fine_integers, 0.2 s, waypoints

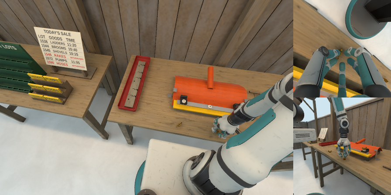R 350 -181 45, 0 0 -100, 29 96 0, 29, tips 0 -23 146, 22 -7 146, 13 18 147, -13 18 147, -22 -7 147. Base. Camera 9 199 833, 52 10 -85, 20 -98 0
35004,-18112,4467,-4540,-31059,-46,2925,0,-2294,14625,2154,-665,14627,1330,1822,14670,-1302,1820,14655,-2178,-727,14658,0,0,0

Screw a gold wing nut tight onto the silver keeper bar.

35084,-18189,4015,-4685,-31066,67,2989,0,-2288,14627,2192,-666,14642,1328,1860,14642,-1335,1876,14632,-2191,-766,14635,-22,-6,2
